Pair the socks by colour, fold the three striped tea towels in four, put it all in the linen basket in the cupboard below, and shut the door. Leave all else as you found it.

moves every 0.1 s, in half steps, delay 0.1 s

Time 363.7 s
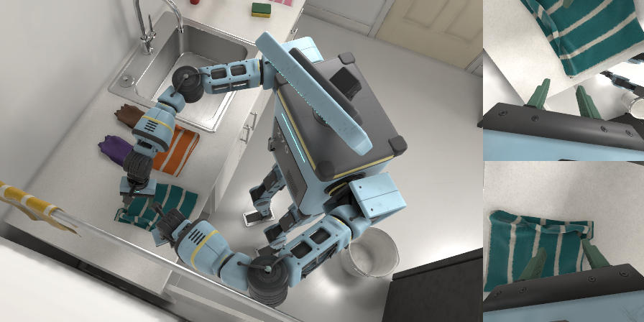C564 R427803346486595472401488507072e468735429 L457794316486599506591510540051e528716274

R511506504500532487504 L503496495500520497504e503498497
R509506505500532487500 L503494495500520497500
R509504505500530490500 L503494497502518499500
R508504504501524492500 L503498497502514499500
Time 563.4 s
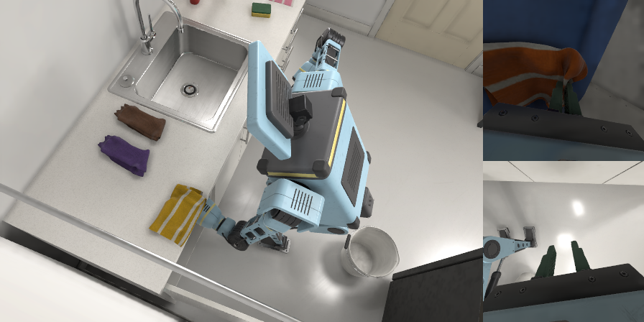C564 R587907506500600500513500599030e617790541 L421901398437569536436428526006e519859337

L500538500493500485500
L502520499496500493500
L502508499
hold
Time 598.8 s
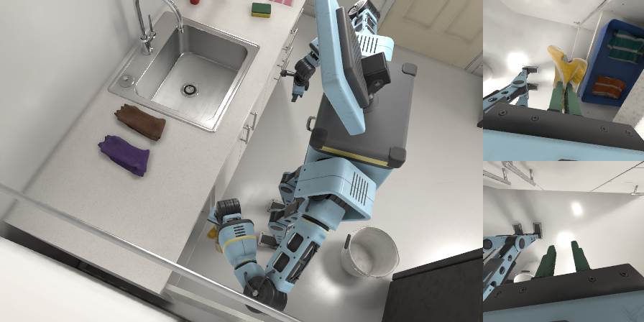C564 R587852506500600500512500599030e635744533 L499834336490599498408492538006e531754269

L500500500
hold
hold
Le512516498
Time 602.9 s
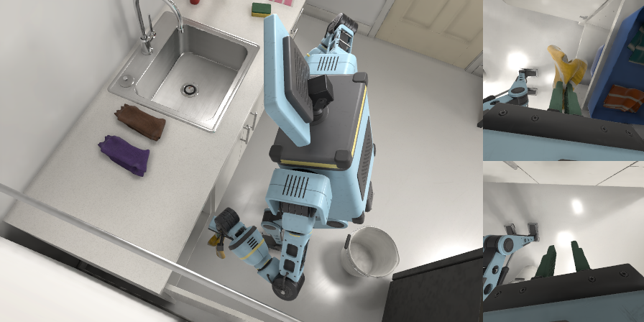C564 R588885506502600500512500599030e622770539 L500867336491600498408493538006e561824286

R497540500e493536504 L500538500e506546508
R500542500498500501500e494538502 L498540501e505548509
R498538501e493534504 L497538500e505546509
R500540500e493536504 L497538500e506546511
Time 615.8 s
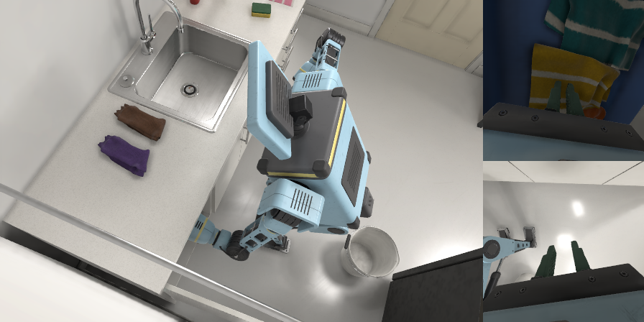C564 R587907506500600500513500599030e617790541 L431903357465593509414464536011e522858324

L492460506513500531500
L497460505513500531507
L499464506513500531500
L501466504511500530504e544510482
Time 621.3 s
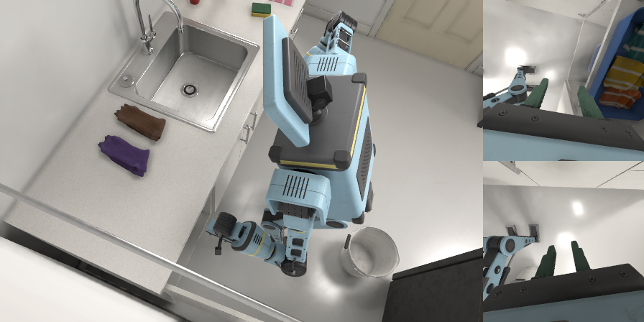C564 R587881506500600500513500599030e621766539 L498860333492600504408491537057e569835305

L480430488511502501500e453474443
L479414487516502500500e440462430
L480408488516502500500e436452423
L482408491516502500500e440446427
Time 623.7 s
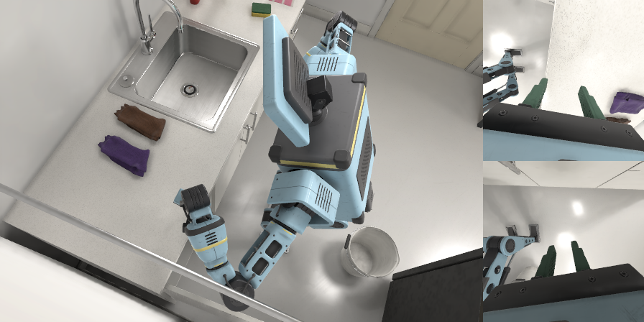C564 R587881506500600500513500599030e621766539 L469798347485597518409479537060e509781277

L436492563494498502500e427484563
L431492570494498502500e430474566
L431492570494498505500e435466566
L431492570494498505500e443460566
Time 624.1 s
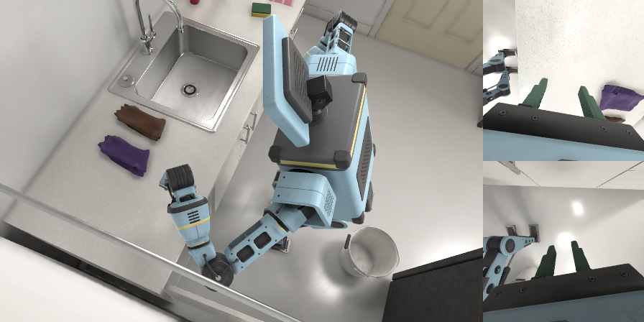C564 R587881506500600500513500599030e621766539 L454797361483598512409480537060e494776291

L434496570495498504500e448466572
L434498570495500504500e452480581
L434502570496500501500e459492586
L435504572497500497500e464492589
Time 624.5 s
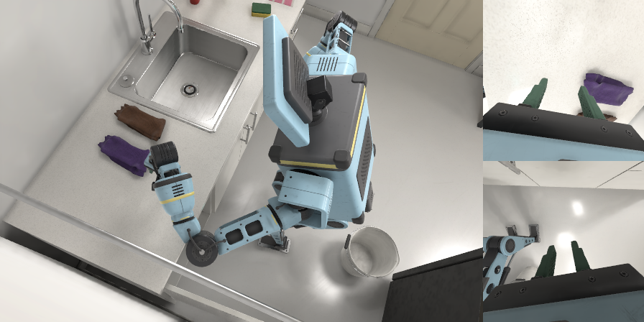C564 R587881506500600500513500599030e621766539 L440796377482598508409480537060e483771309

L436512571498500494500
L438518569498500494500
L447518562499500496500
L463514546500500497500
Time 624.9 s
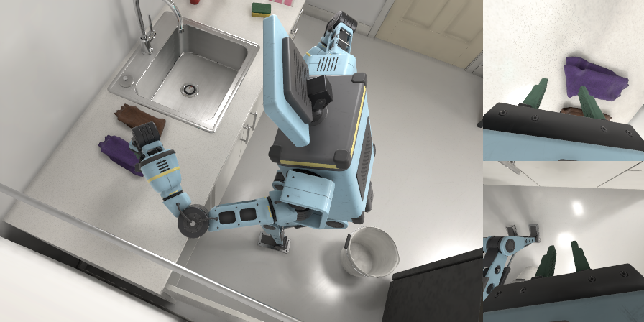C564 R587881506500600500513500599030e621766539 L427799391487599505409486538060e478768329

L478510526
hold
hold
L499502498500498500503
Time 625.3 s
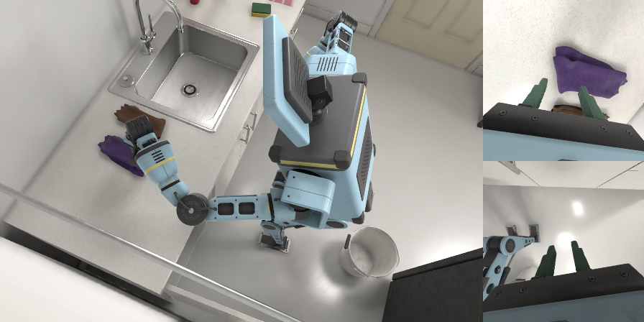C564 R587881506500600500513500599030e621766539 L424800395487599506408486538060e477768334

L490512500499488496500
L483522501498476494500
L483530501498470494500
L486534499499472496500
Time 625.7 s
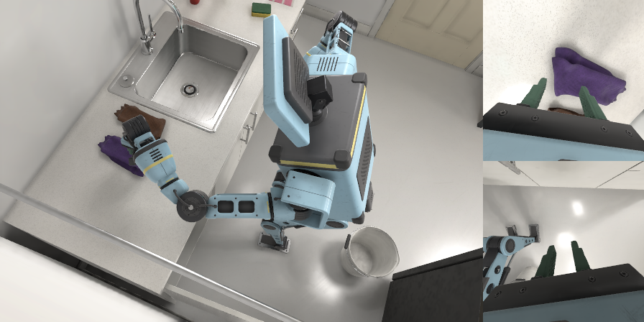C564 R587881506500600500513500599030e621766539 L421804395490599502403490524063e477769338

L492540499500482497500
L496542501
L498534501
L500522500
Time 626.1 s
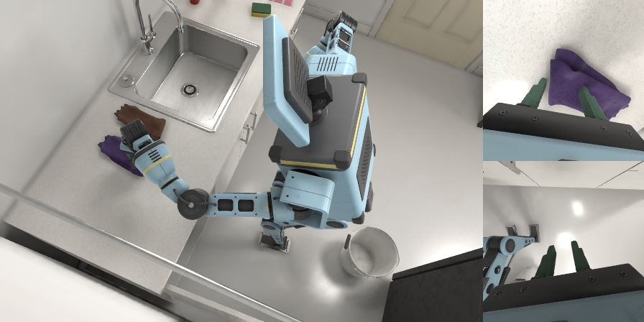C564 R587881506500600500513500599030e621766539 L420813395491600502402491516063e478773339

L500516500
L500514500
L500512500
hold
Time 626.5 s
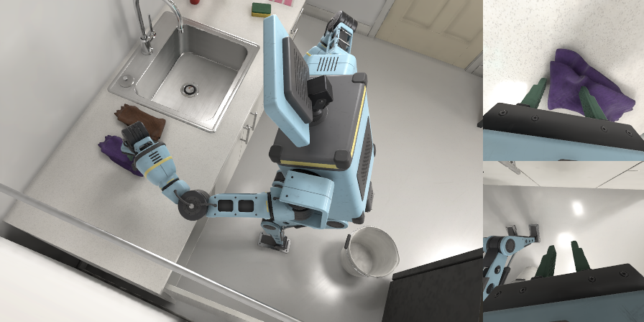C564 R587881506500600500513500599030e621766539 L420815395490600502402490516063e478774339

hold
L502510499500500497492
Le499496498
hold
hold
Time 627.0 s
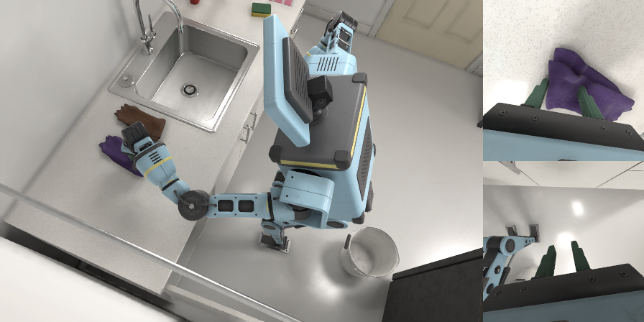C564 R587881506500600500513500599030e621766539 L420815395490600502402490516056e478773339

L502508499497500497490
L502508499497500497490
hold
hold
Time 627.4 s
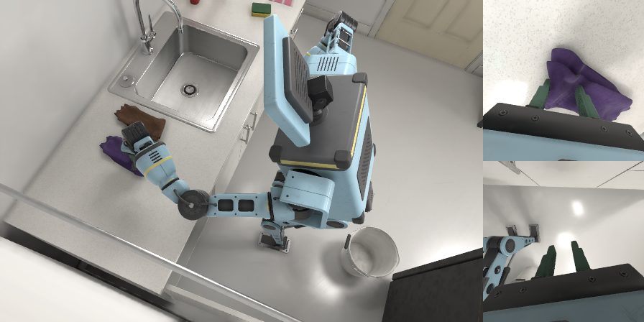C564 R587881506500600500513500599030e621766539 L420814395490600502402490516047e478773339

L502510499500500497491
L502508499500500497490
hold
hold
L502510499497502497493
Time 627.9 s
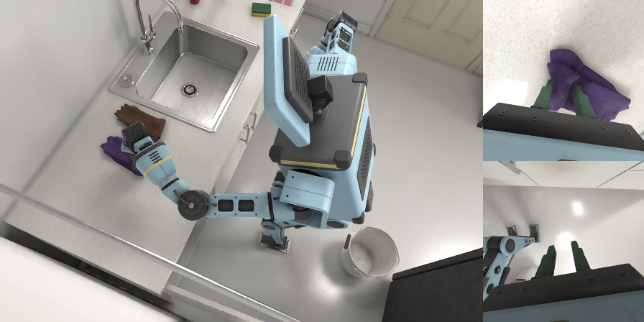C564 R587881506500600500513500599030e621766539 L420814395490599502402490515038e478773339

L502508499
hold
hold
L503510497500500497490
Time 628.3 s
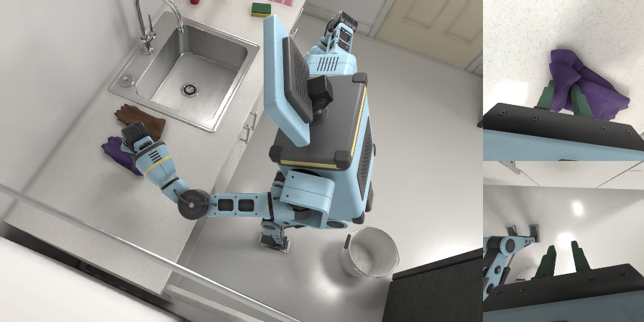C564 R587881506500600500513500599030e621766539 L420814395490600502402490516032e478772339

L503508497500500497490
hold
L502510499
L502510499499500498490
L502508499499500498490
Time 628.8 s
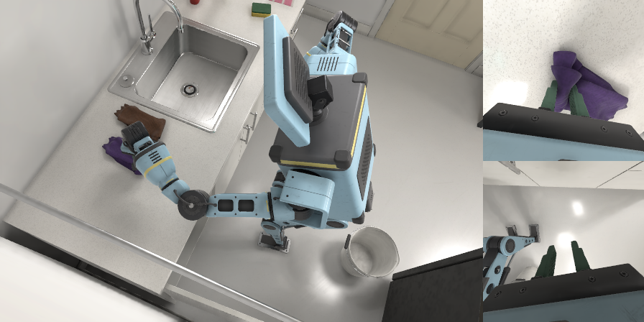C564 R587881506500600500513500599030e621766539 L420814395490600502402490516017e478772339

hold
hold
L502510499500500497492
L502508499
hold
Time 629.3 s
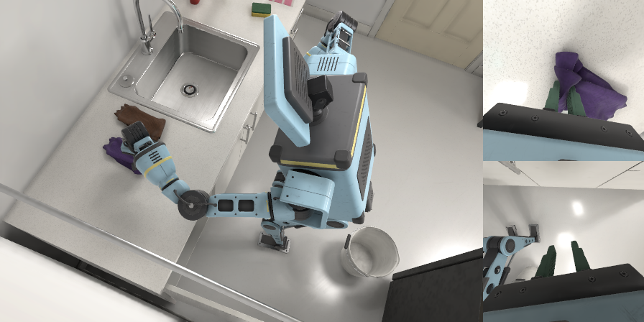C564 R587881506500600500513500599030e621766539 L420814395491600502402490516011e478773339

hold
L500508500499500498494
L502508499499500498494
L502508499499500498495
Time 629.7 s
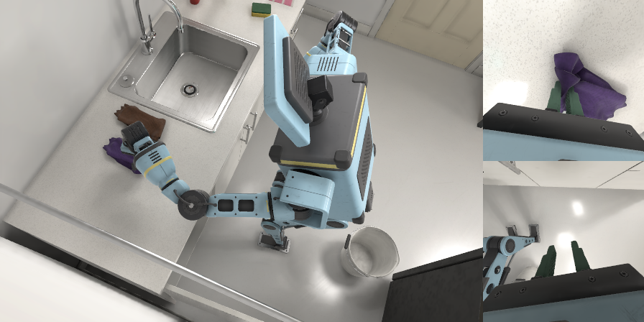C564 R587881506500600500513500599030e621766539 L420814395491600502402490516010e478772339

L502506499499500498495
L500506500500500497495
L500506500
hold
hold
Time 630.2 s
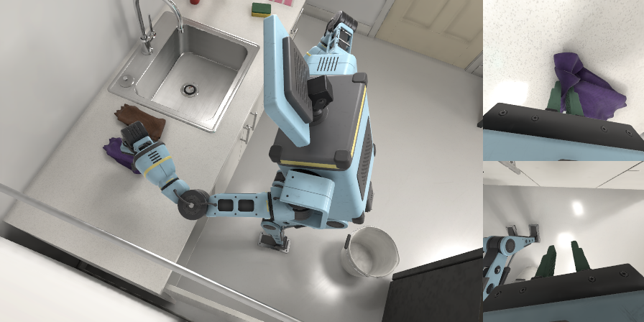C564 R587881506500600500513500599030e621766539 L420814395491600502402491516010e478772339

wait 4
L500496500
L500484500
L498474501
L498464501
L497460503
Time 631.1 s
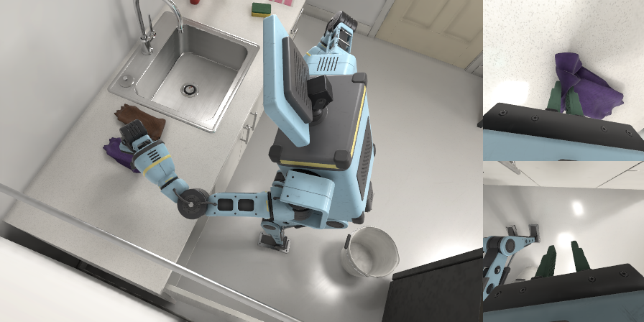C564 R587881506500600500513500599030e621766539 L420810395492600502402492516010e477770340

L497460503
L496460501
L497460500
L498470501
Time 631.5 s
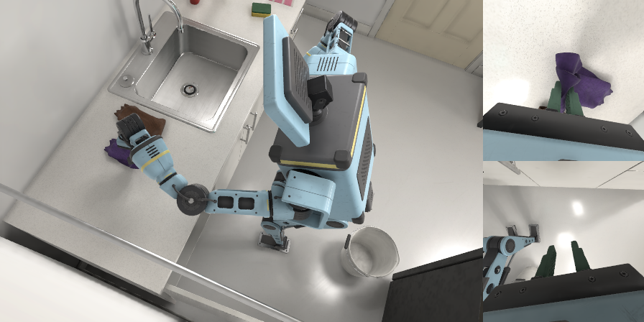C564 R587881506500600500513500599030e621766539 L419801395492600502402492516010e477765342

L498480501
L500490500
L500496500
hold
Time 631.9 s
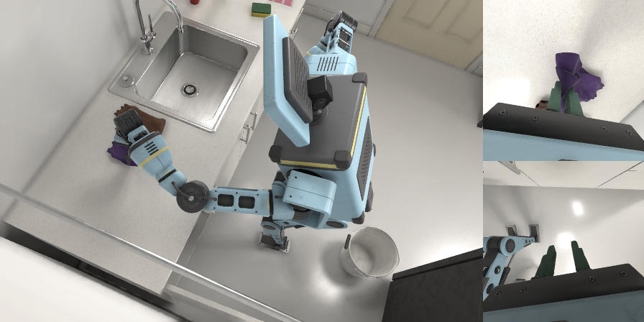C564 R587881506500600500513500599030e621766539 L419797395492600502402492516010e477763343

hold
hold
L503474497500502503500
L508446494501504507500
L514424489502508512500e500470466
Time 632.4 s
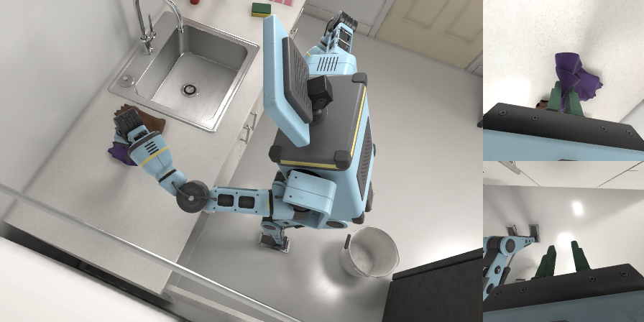C564 R587881506500600500513500599030e621766539 L419793395490599502402490517010e477761341

L522420482503510513500e500462453
L528434474504510515500e505466434
L534458466505512512500e509472423
L544480456505512509500e514490413
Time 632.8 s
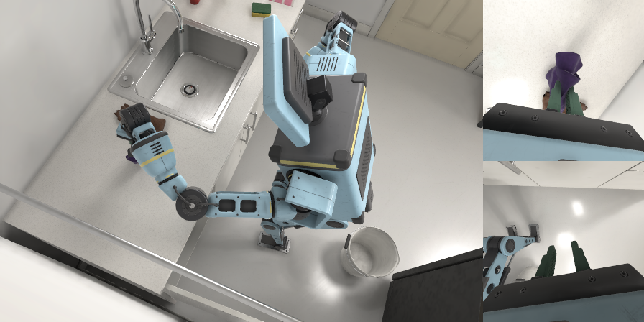C564 R587881506500600500513500599030e621766539 L424778391480598506405479524010e477754328

L552486444506512508500
L559490433506512508500
L564492427508510506500
L566496422508510506500
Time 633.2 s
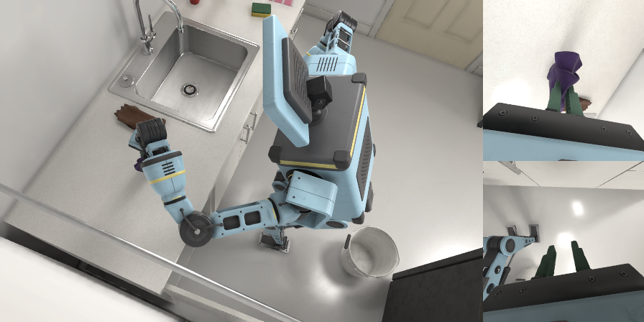C564 R587881506500600500513500599030e621766539 L436775378474596512409471531010e483757306

L564496424505512506500
L564500429507510502500e555508413
L565506434507506496500e562502415
L565512431506504495500
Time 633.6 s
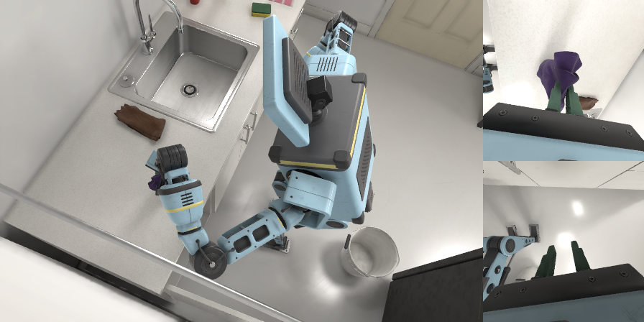C564 R587881506500600500513500599030e621766539 L450774362472594520413466535010e495759286

L566518430508504494500
L565522434508504494500
L563524438508504494500
L561528445508502494500
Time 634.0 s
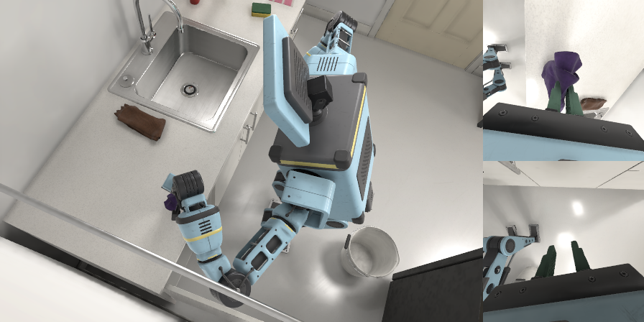C564 R587881506500600500513500599030e621766539 L464778347476594525412468536010e514758269

L560534453506502492500
L557544459502502493500
L555554460498502491500
L553568464497502490500
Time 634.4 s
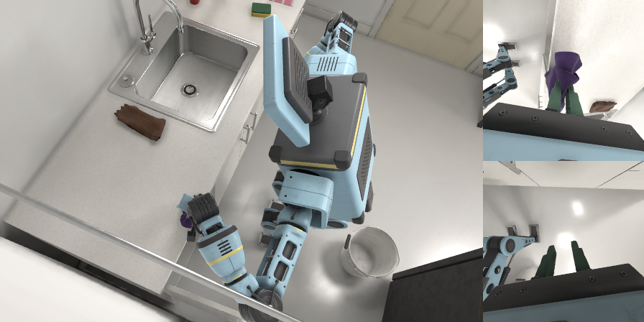C564 R587881506500600500513500599030e621766539 L477787336481594528411471536010e534754260

L549578468498500491500
L542584473496500493500
L535586479496500493500
L522586489496500495500
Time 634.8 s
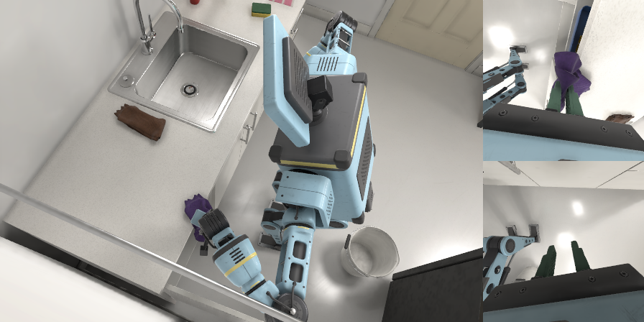C564 R587881506500600500513500599030e621766539 L487804330487596526410478537010e546749257

L515586496493500498500
L513588503493500498500e476518502
L512590508494498499500
L509588511493498504500
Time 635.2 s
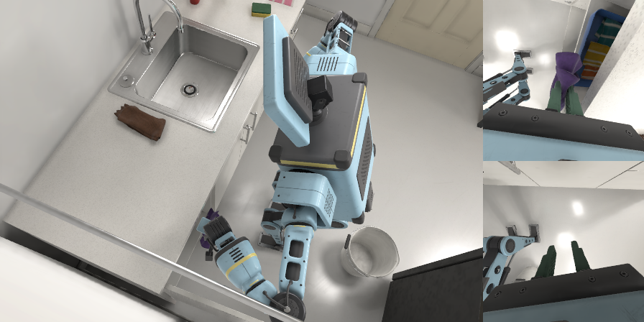C564 R587881506500600500513500599030e621766539 L491824329489597522409482537010e541752258

L509588514492498506500
L507586518495498512500
L508582522496498517500
L507562521496498514500
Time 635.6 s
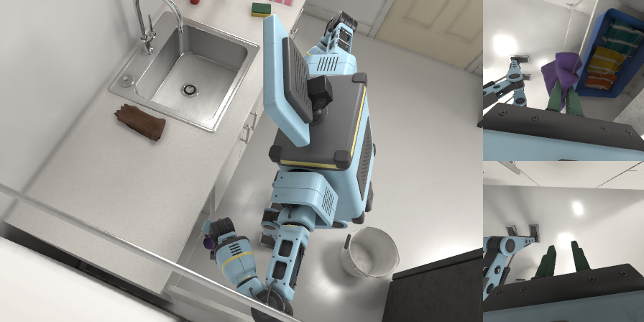C564 R587881506500600500513500599030e621766539 L493844332483597517410478537010e532760260

L504542517498498510500
L502520509499500506500
L500506503
hold
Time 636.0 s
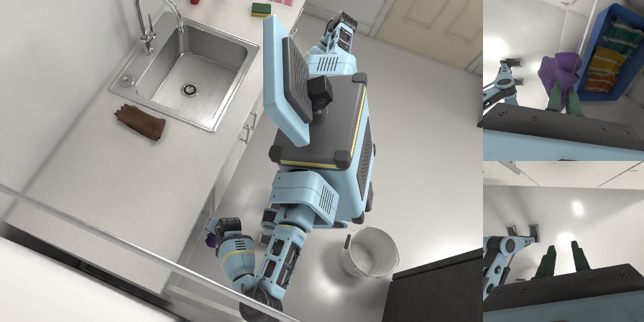C564 R587881506500600500513500599030e621766539 L494851336477596516411473536010e529764262

hold
hold
hold
hold
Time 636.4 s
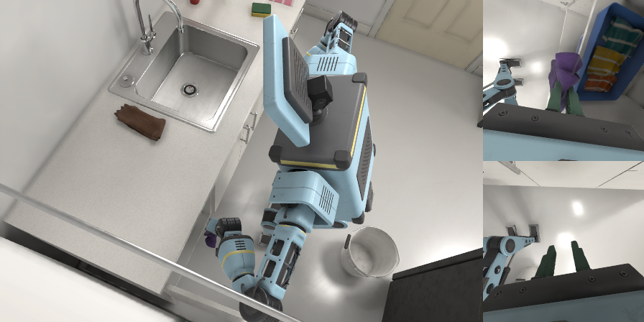C564 R587881506500600500513500599030e621766539 L494852336477596516411473536010e529764262

hold
hold
hold
hold
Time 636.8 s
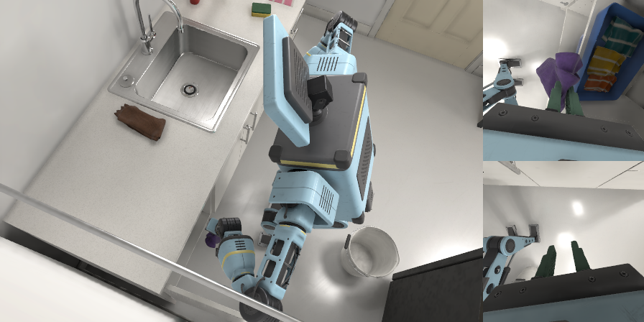C564 R587881506500600500513500599030e621766539 L494852336477596516411473536010e529764262

hold
hold
hold
hold
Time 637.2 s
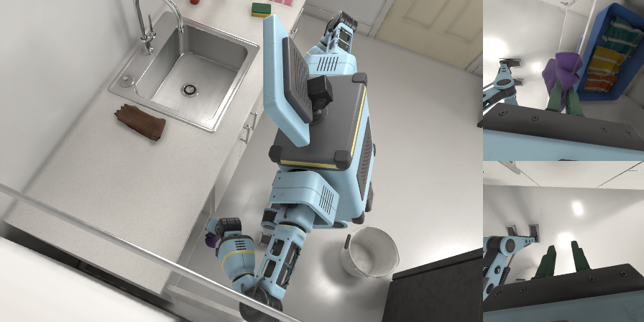C564 R587881506500600500513500599030e621766539 L494851336477596516411473536010e529764262

hold
hold
hold
hold
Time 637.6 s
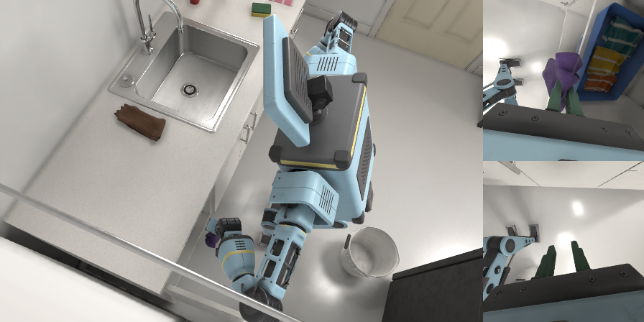C564 R587881506500600500513500599030e621766539 L494851336477596516411473536010e529764262

hold
hold
hold
hold
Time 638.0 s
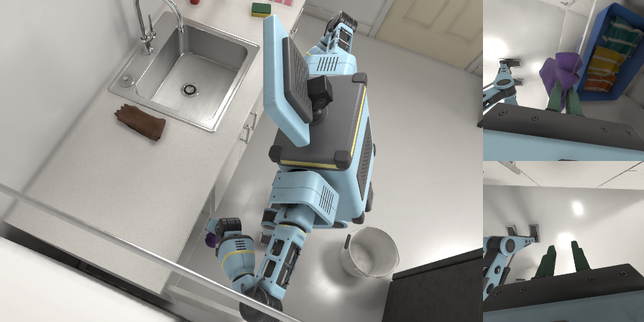C564 R587881506500600500513500599030e621766539 L494851336477596516411473536010e529764262

hold
hold
hold
hold
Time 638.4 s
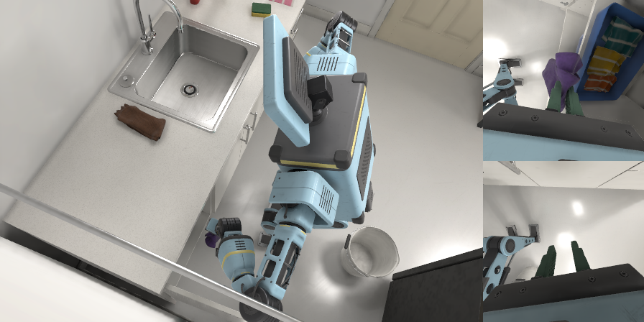C564 R587881506500600500513500599030e621766539 L494851336477596516411473536010e529764262

hold
hold
hold
Le500502500
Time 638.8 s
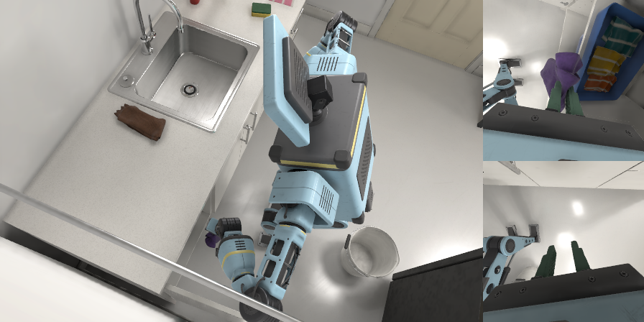C564 R587881506500600500513500599030e621766539 L494851336477596516411473536010e529764262

Le500502500
Le500500500
Le501498502
Le500500500
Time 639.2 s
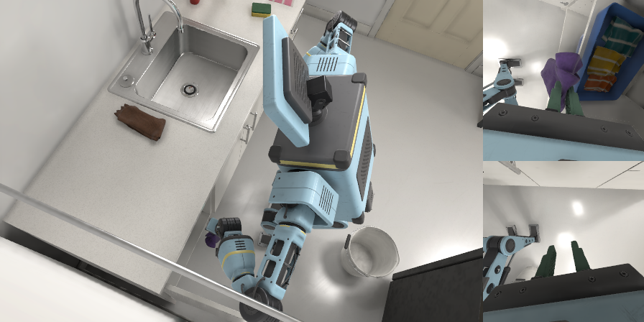C564 R587881506500600500513500599030e621766539 L494851336477596516411473536010e529764262

Le500500500
Le532542492
Le550566492
Le574590489
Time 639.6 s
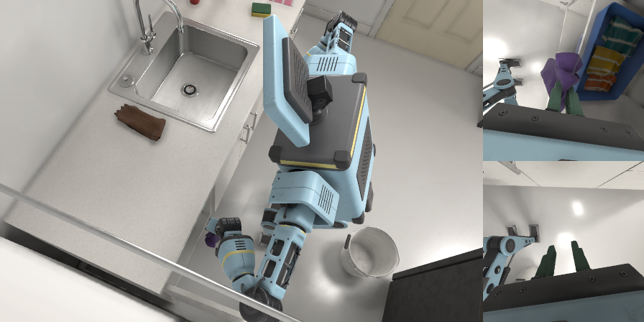C564 R587881506500600500513500599030e621766539 L494851337477596516411473537010e528765262

L500500487498496501500e598612487
Le623630489
Le643636494
L497496446e656640498
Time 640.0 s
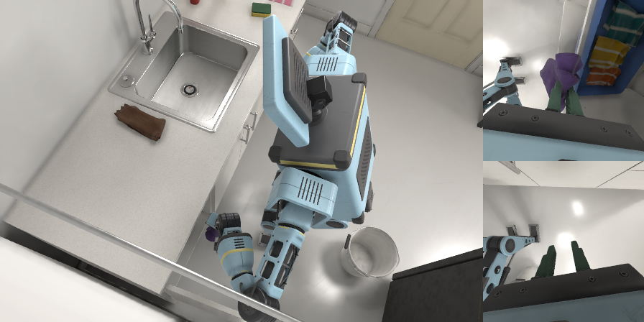C564 R587881506500600500513500599030e621766539 L494851343478596520414472542010e531777263

Le660638508
Le650626521
Le620608536
Le563578539
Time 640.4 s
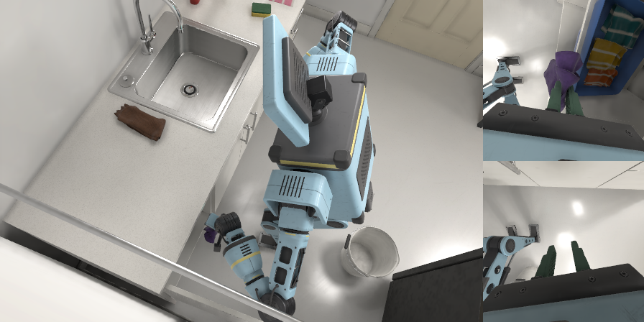C564 R587881506500600500513500599030e621766539 L494852336478596516411473536010e556800267

Le528556534
hold
hold
L500500500
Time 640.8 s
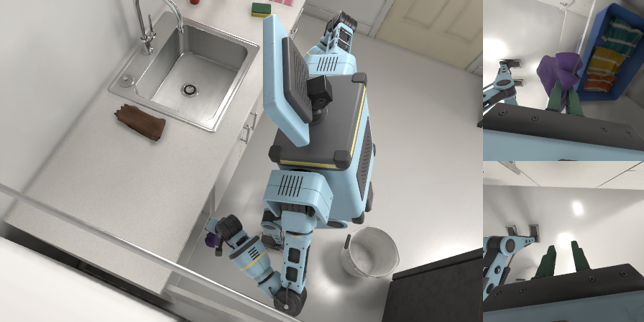C564 R587881506500600500513500599030e621766539 L494851335477596515411473536010e559808272

hold
hold
hold
hold
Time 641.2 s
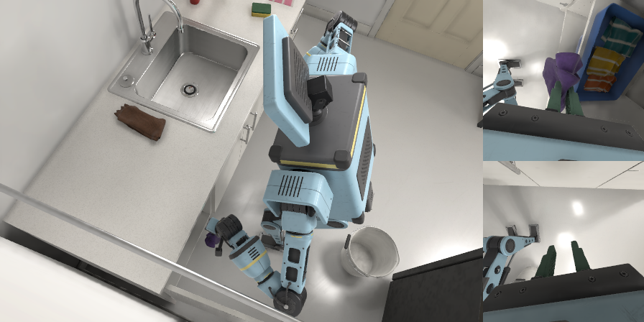C564 R587881506500600500513500599030e621766539 L494851335477596515411473536010e559807271

hold
hold
hold
hold
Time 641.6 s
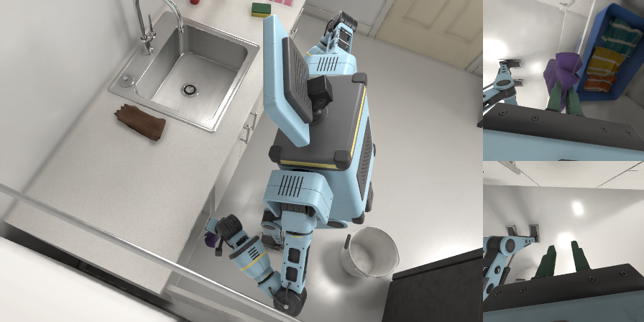C564 R587881506500600500513500599030e621766539 L494851336477596515411473536010e559807271

hold
hold
hold
hold
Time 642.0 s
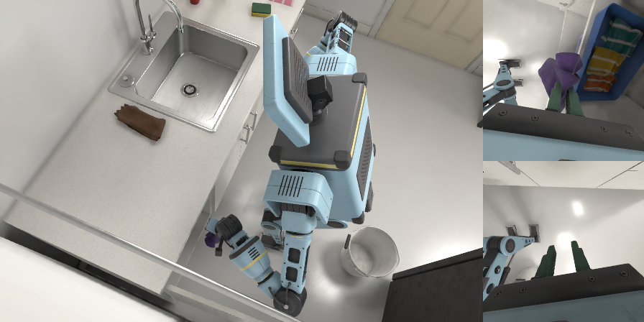C564 R587881506500600500513500599030e621766539 L494851336477596515411473536010e559807271

hold
hold
hold
hold
